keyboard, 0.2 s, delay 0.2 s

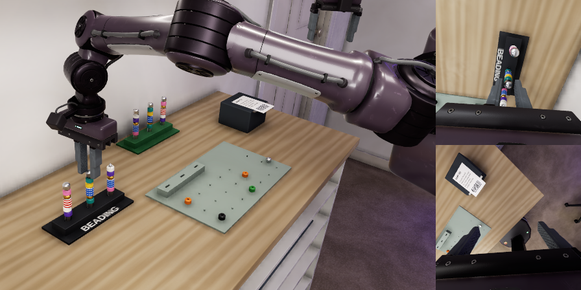R 347 300 1258, 0 100 0, 97 0 24, 110. L -210 513 799, 0 100 0, -89 0 46, 22. Base. Camera 1509, 5 47 88, 99 -11 0

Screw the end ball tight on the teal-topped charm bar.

L> q24
